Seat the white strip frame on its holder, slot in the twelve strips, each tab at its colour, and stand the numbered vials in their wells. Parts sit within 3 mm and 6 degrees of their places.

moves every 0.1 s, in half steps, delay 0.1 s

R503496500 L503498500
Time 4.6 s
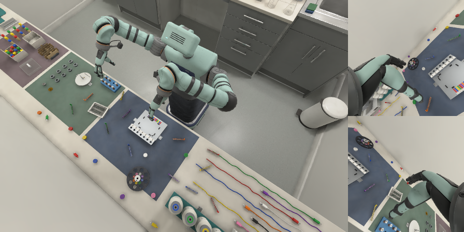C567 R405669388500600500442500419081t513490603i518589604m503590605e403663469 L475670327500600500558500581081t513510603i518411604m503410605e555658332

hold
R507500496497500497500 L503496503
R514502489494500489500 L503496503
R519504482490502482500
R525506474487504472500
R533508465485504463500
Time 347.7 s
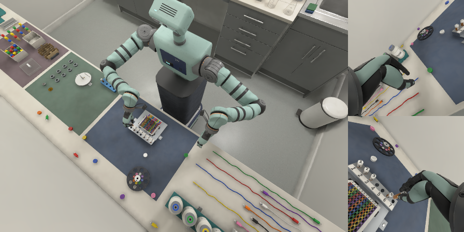C567 R430723328500600501446501416006t512529605i519545605m506550606e397688407 L529706296500600500553500585007t513475604i513447606m506463562e605692341

R507550489
R495534504
R495512507
hold
hold
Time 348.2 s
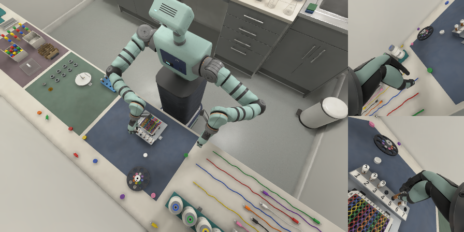C567 R433733322500600501441501419006t512529605i519545605m506550606e403693403 L529706297500600500553500585007t513475604i513447606m506463562e605692341

hold
hold
hold
hold
hold
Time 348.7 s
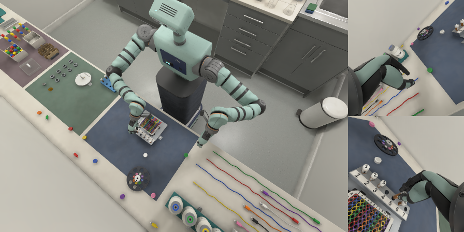C567 R433733322500600501441501419006t512529605i519545605m506550606e403693403 L529706296499600500553500585007t513475604i513447606m506463562e605692341

R498496504
Rt500507498m499493497
hold
hold
hold
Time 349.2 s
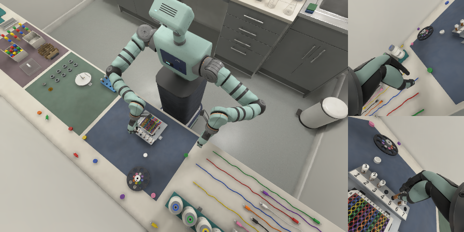C567 R433733323501600501441501419006t513529605i519545605m505550606e403693403 L529706296500600500553500585007t513475604i513447606m506463562e605692341

hold
hold
R500500503500500503500
R501502504
R501502504500500503500
R500504503498500504500
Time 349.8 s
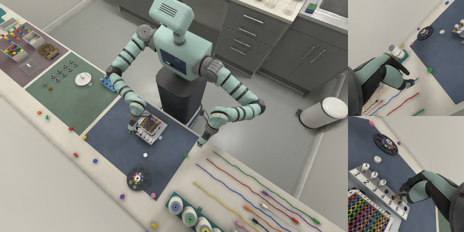C567 R433734323499600501441500419006t513529605i519545605m505550606e403693403 L529706296500600500553500585007t513475604i513447606m506463562e605692341

R500506503
R501508504
R500512503
R500516503
R500518503
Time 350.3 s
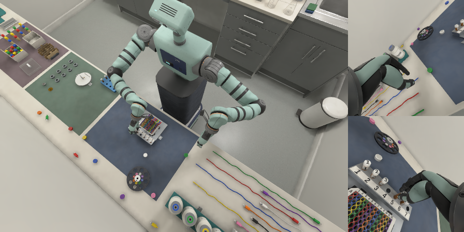C567 R433737323498600500441498419006t513529605i519545605m505550606e404695403 L529706296500600500553500585007t513475604i513447606m506463562e605692341

R500514503
R500506503
hold
R500498503
hold
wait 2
